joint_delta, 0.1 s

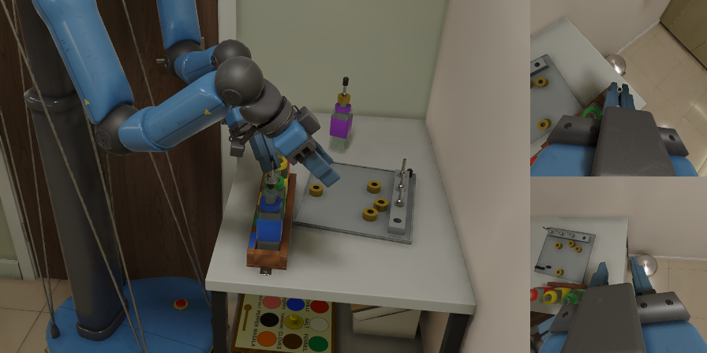R joints 14 16 113 25 -93 -30, 609 -247 291, 60 29 -74, 44 -90 0, 42. L joints -46 11 106 -5 -75 7, 482 -168 226, 52 -41 -74, -62 -78 0, 7. Torso joints 825. Base. Camera 770 -1067 807, -26 80 -54, 94 33 2

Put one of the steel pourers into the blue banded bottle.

L501498493500510500493 B500500500
